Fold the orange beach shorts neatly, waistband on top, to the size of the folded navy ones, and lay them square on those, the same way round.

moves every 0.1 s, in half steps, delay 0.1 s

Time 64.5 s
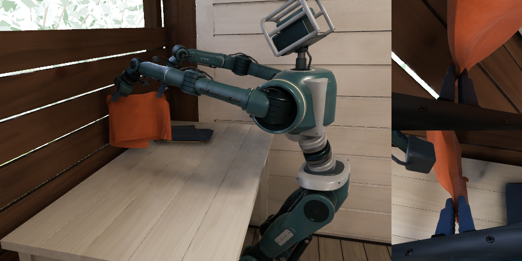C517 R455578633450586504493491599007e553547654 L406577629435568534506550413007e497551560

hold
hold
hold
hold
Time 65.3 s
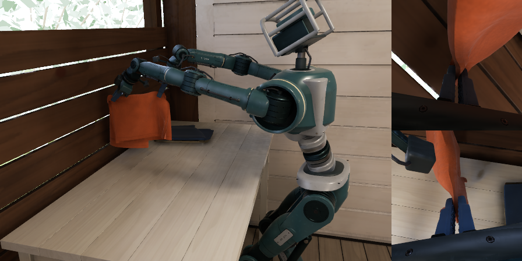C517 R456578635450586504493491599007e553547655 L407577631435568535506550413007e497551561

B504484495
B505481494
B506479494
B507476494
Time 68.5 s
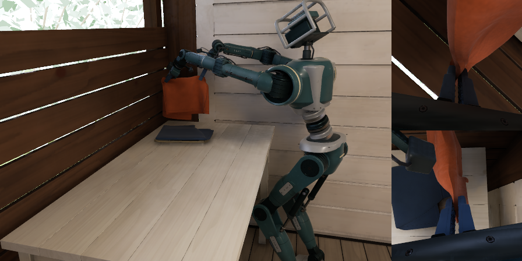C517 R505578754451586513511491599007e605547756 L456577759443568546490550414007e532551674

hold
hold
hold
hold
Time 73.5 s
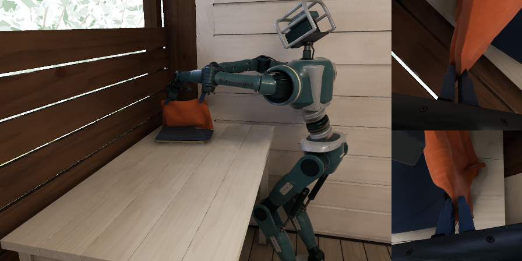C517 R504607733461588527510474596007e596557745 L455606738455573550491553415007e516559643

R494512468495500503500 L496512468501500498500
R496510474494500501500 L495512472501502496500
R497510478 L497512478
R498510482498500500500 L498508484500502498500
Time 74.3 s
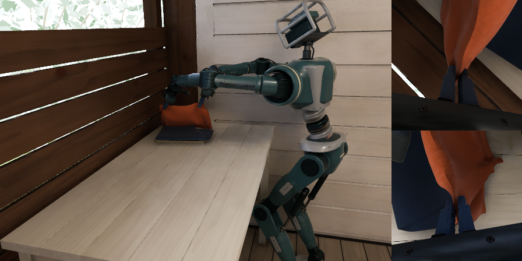C517 R503611723460589522510480598007e594560741 L454610727458575551492553416007e514560634

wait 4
R500500502 L500498502 B500501500
R501500506 L501500506 B499502500
R504500507 L502500508 B499503500
R504498509 L504498509 B498505500
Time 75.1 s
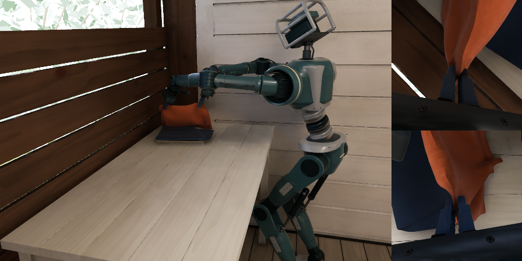C517 R503611723460589522510480598007e594560741 L454610728458575551492553416007e514560634

R505498513 L505498513 B498506500
R505500513 L506500515 B497507501
R506500517 L506500517 B497508501
R507500521 L507500519 B496509500
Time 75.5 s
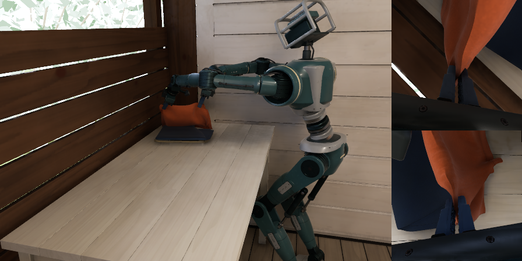C517 R503611723460589522510480598007e594560741 L454610728458575551492553416007e513560634

R507500521 L507500521 B496510500
R510500522 L508500525 B496511501
R510500524 L509498527 B495512501
R509498529 L509500527 B495513501
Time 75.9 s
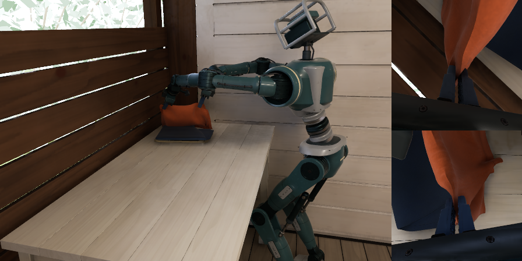C517 R503611723459589522510480598007e594560741 L454610728458575551492553416007e512561634

R511498528 L512498530 B495514501
R512500530 L510498531 B495514501
R510500533 L510500533 B494514500
R512500532 L512498532500502502500 B494515500
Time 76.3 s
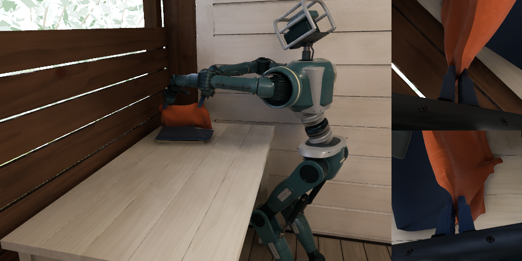C517 R503611723459589522509480598007e595559740 L453610728458575551492553416007e512561633

R512500532498502500500 L512498532 B494515501
R512500532 L510500533 B494515501
R512498532 L511500534 B494515501
R512498532 L513498534 B494515501
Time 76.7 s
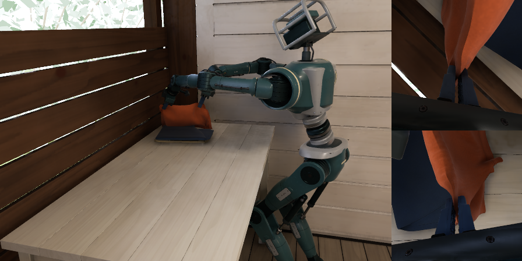C517 R503611723459589521510481598007e596560738 L454610728458575551491553416007e512562633

R512500532 L512500532 B494515501
R512500532 L510500533 B494515501
R512500530 L510498533 B494515501
R511498528 L510498531 B495514501
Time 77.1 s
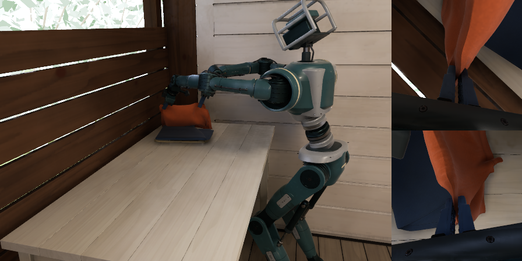C517 R503611723459589521510481598007e597560736 L454610728458575551492553416007e513563634

R511498528 L509500529 B495513501
R509500529 L509500529 B495513500
R509500527 L511498526 B495512500
R508500523 L508498525 B496511501
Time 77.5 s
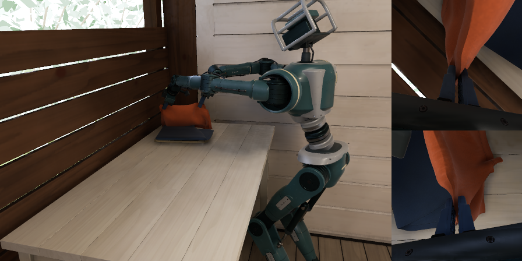C517 R503611723459589521510481598007e598560733 L454610728458575551492553416007e515565635

R509500520 L508500523 B496510501
R507500519 L507500519500502500500 B496509500
R506498517 L506498517 B497508500
R506498515500502500500 L504498516 B498507501
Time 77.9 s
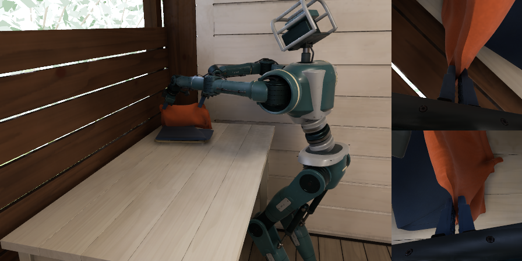C517 R503611723459589521509481598007e598560731 L454610728458575552492553416007e518567637

R505500511 L503500514 B498506501
R504500509 L502500510 B498505500
R503498505 L503498505e535508535 B498503500
R501500504 L503500503e530506528
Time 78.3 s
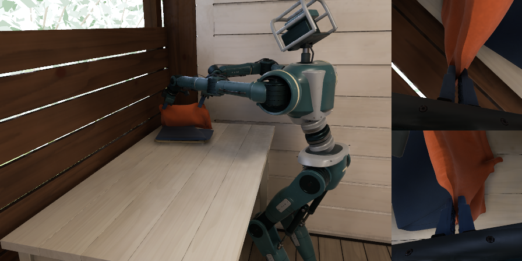C517 R503611723460589522510481598007e598560729 L454610728458575551492553416007e523568640

R500500502 Le513504511
hold
hold
L500498500
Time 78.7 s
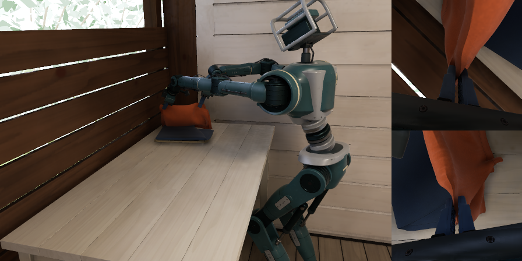C517 R503611723460589522510481598007e599560729 L454610728458575551492553416007e527569644

hold
hold
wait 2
R499506494502500500500 L495502497500500502500e465496467
R499512488504500499500 L495510489502500501500
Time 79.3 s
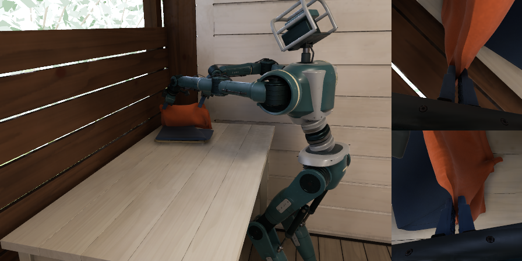C517 R503611723460589522510481598007e598560729 L454610728458575551492553416007e528569644

R498516484506500499500 L495518481504500499500
R498518482508500500500 L499520480504500499500
R497522480510500500500 L499522480504500499500
R497524478514500497500 L497524478504500499500
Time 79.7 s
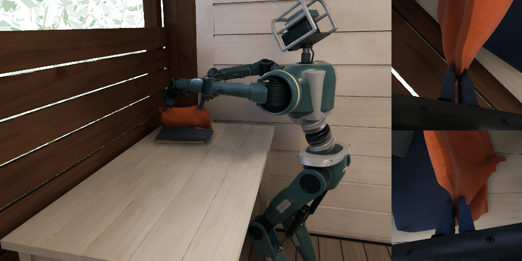C517 R502615720460588525510477597007e597561728 L453614725458574553492555417007e516568632

R496528474513500495500 L496528476506502499500
R496528474514502497500 L496528474506502499500
R496528474516502496500 L495530472504502499500
R497528472517502496500 L498528474504500499500
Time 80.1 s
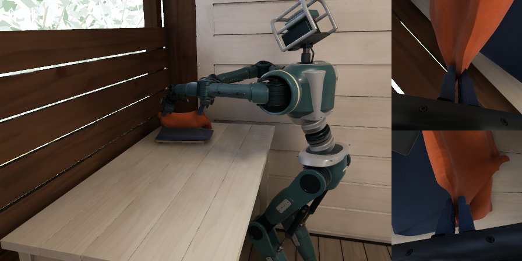C517 R501621715462586534510467594007e592562723 L452619720459572556492558419007e510569623

R495526472516500496500 L498526474504500499500
R495524472514500497500 L498524474504502499500
R497524472516502496500 L495526472504502499500
R497526470516502496500 L495526470504500499500
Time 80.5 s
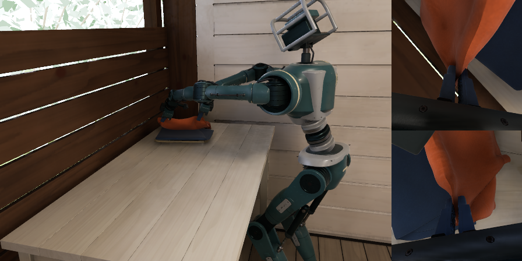C517 R501627708465583544509456589007e586565716 L452625714460571558492560421007e506571616

R495524470516500498500 L497524470504500499500
R497522470514500499500 L497522472504502499500
R497522470514500499500 L497522472503502497500
R495520470512500497500 L497520472503500497500
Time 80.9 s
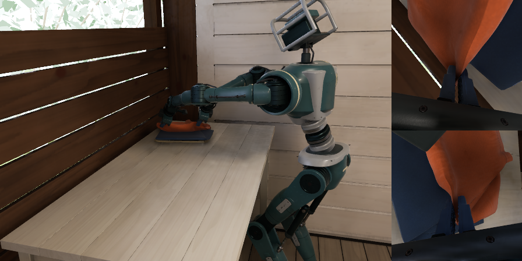C517 R500632702467578554508446584007e581568707 L451631708461569561492563423007e504573609

R495518470512500497500 L497520472504500499500
R497516472510500500500 L495518472504502499500
R497516472508500500500 L496516474504502499500
R496514474508500500500 L498512476503502497500
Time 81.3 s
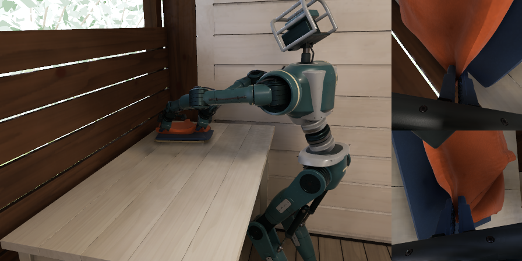C517 R499637695468573560508438578007e578571699 L450636702462568563492565424007e502575602

R496512476508500500500 L499512478
R499508478506500499500 L497510480502500500500
R498506484504500499500e498520484 L498508484
R499506486e500520490 L499506486
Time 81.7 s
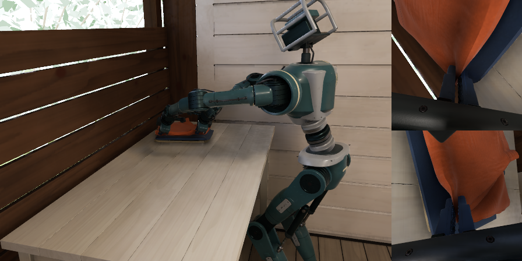C517 R498639690469570565507434575007e576574692 L449638697464567565492567426007e501577598

R500504492502500500500e500510494
hold
hold
hold
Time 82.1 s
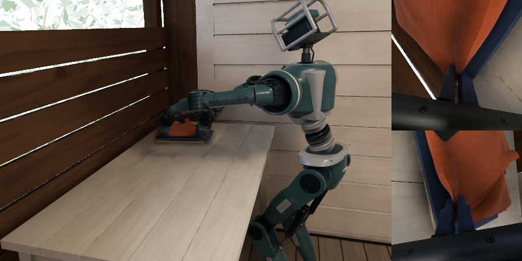C517 R498640688469569566507433574007e576577690 L449639695464567565492567426007e501577596

R499498496496500501500 L500500494498500499500
R498498492494498501500 L500496490496500499500
R500498492495498503500 L498496492494500501500
R501500496495498503509 L499500494494500501509
R500500500496500501500 L500498500
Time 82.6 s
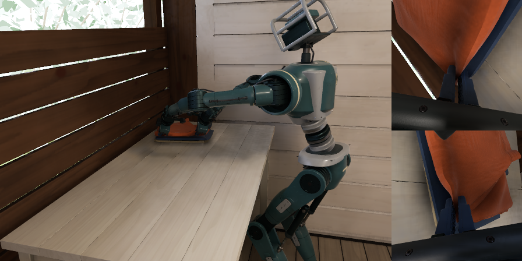C517 R498640687467570563508435576007e576576691 L449638694464568563492565425007e501576595

R499498502498500500518 L499494504500500500512
R499494504 L500492506500500500500
R500494506500500500507 L502492508500500500508
R501494506 L501492506
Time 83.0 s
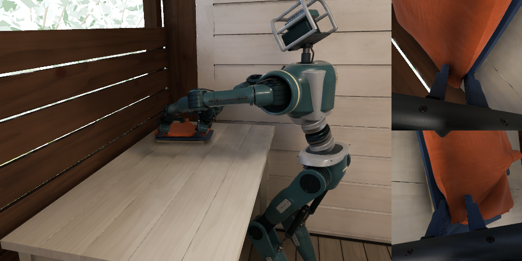C517 R498639687466571562508437577026e576576693 L449637694463569562492564424026e501575596

R500494502498500500500 L500494502
R502490493494500501500 L502490493
R502488485490500502504 L504486484498500500504
R505484478488498503500 L504482476
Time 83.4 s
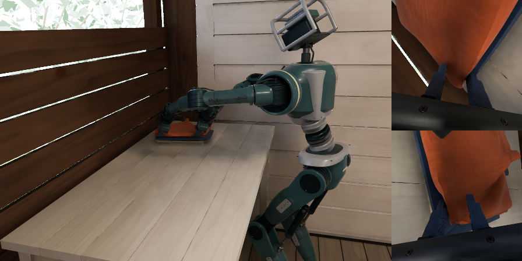C517 R498638688466572560508438578032e577575694 L449636695464569562492564424033e501574595

R506480476486498503504 L507480471498500499503
R509474479484498504500 L508478467498500499500
R510470481483498504505 L509476469496502499506
R509468487483498504500 L511476468
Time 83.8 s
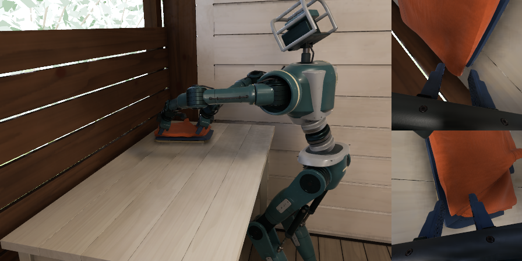C517 R500633683463577552508447584040e578571699 L451631688464570561492563423040e500571589

R506462492481498507508 L513472468498502499507
R504456499481498507500 L514472464497502497500
R502450508483498506509 L518470465499504494509
R500442516483498506500 L520472464497504495500
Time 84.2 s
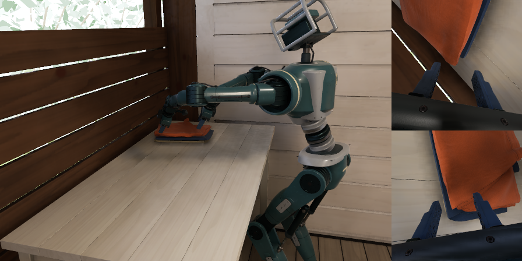C517 R501624681459582540509460591053e581567707 L453625681465572560492561421053e500567580

R500436525481498507510 L521470462497504495511
R501434531481498507500 L524470463496506493500
R500434533483498508510 L524472463498506492510
R498436533485498508500 L522474466498506492500
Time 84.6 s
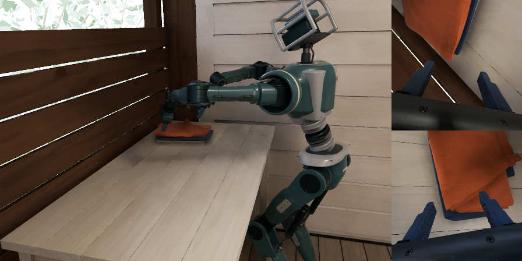C517 R501610686454584528510473596071e587562716 L458619672471575559492560420072e501564570

R500442533487498505507 L521476468498504492507
R500448533487500505500 L520480474498504492500
R498450533489500505507 L519482477497504495507
R496454534489500505500 L519482477497504495500
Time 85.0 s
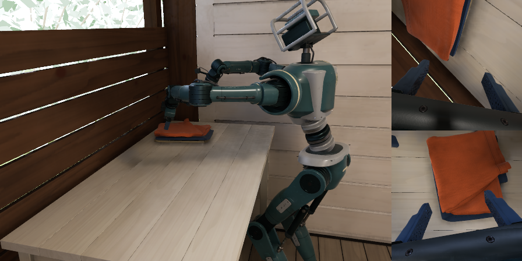C517 R501597694450584519510484598087e593558723 L463613665477577559492559420087e503563563

R496456532489500507506 L517484477499504494506
R496458534491500506500 L515486478499504494500
R495458536491498504505 L516486480499504494505
R493460537491498504500 L516486482499504494500
